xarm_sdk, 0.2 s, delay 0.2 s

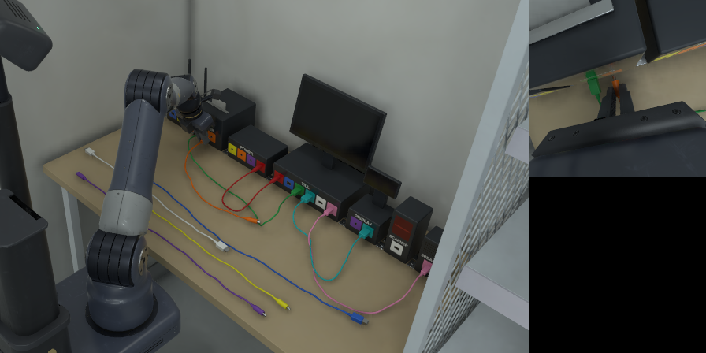R 617 301 846, 37 -1 -93, -1 -100 0, 10. Base. Camera -528 -834 1969, 62 48 -61, 66 -75 8
arm.set_servo_cartesian([617.4, 301.5, 845.8, 179.9, -21.9, -0.8])
arm.set_gripper_position(78)
base.move(0.0, 0.0, 0.0)

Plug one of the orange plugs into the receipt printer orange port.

arm.set_servo_cartesian([635.4, 302.0, 846.5, 180.3, -23.3, -1.0])
arm.set_gripper_position(0)
